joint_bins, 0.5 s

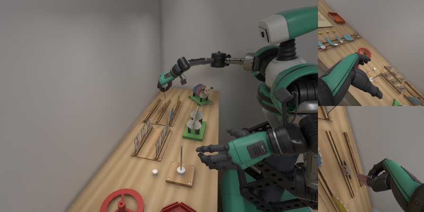R joints 98 34 -81 93 43 -84 27, 645 -150 142, 14 -51 -85, 94 33 -5, 0, tips 16 42 123, 21 56 123, 5 55 121, -10 40 66, -21 39 60. L joints 5 27 69 132 76 -98 61, 366 444 236, 57 -69 -45, -69 -70 20, 96, tips 15 12 123, 21 -106 124, 4 -106 125, -13 -107 122, -28 -104 102. Torso joints 178. Base. Camera 414 872 561, 23 -86 -45, -97 -24 -4

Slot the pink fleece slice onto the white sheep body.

129 143 134 191 147 136 105 1 128 128 128 128 128 128 128 128 128 128 128 128 128 128 128 127 127 127 128 127 129 127 255 128 128 128 128 128 128 128 128 128 128 128 128 128 128 128 129 128 128 128
